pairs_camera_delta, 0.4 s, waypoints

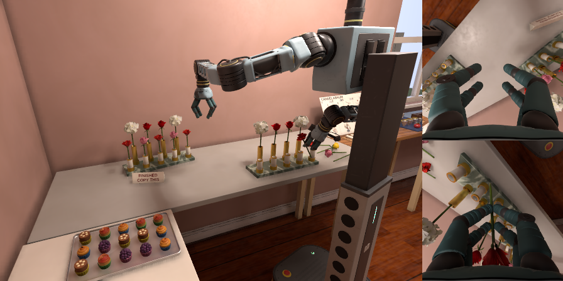R 486 24 1236, -18 60 78, -44 66 -61, 0, tips 19 -6 130, 19 7 131, -19 9 131, -19 -9 131. L -33 -124 1199, 3 93 35, -95 -9 31, 35, tips 18 25 131, 19 -26 131, -19 -25 131, -19 26 131. Base. Camera 1442, -3 -94 -35

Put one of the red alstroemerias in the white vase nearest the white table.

R: position x=-116 y=-6 z=-42 rotation rx=-6.8 ry=-8.5 rz=+16.4 thumb thumb_x=+0 thumb_y=+2 thumb_z=-1 index index_x=+0 index_y=-3 index_z=-2 middle middle_x=+0 middle_y=-4 middle_z=-2 ring ring_x=+0 ring_y=+4 ring_z=-1 | L: position x=+0 y=+0 z=+0 rotation rx=+0.1 ry=+0.0 rz=+0.0 grip=+1 thumb thumb_x=+0 thumb_y=+1 thumb_z=+0 index index_x=+0 index_y=+0 index_z=+0 middle middle_x=+0 middle_y=+0 middle_z=+0 ring ring_x=+0 ring_y=+0 ring_z=+0 | base forward=+0 left=+0 turn_left=+0.0
